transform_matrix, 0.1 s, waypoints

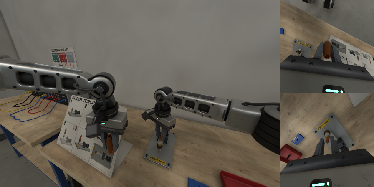R 509 5 135, 0 0 -100, 64 77 0, 20. L 349 169 208, 0 0 -100, 0 100 0, 25. Base. Camera 131 20 481, 92 20 -34, 21 -98 0
right matrix: -0.767 0.642 0.002 0.509 0.642 0.767 0.000 0.005 -0.001 0.001 -1.000 0.135; gripper: 0.020
left matrix: -1.000 -0.001 -0.002 0.349 -0.001 1.000 0.005 0.169 0.002 0.005 -1.000 0.208; gripper: 0.025
base: 0.000 0.000 0.000

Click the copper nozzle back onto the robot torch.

right matrix: -0.918 0.397 0.002 0.508 0.397 0.918 0.001 0.005 -0.001 0.001 -1.000 0.134
left matrix: -1.000 -0.001 0.001 0.349 -0.001 1.000 0.000 0.169 -0.001 0.000 -1.000 0.209; gripper: 0.000
base: -0.001 0.000 0.000
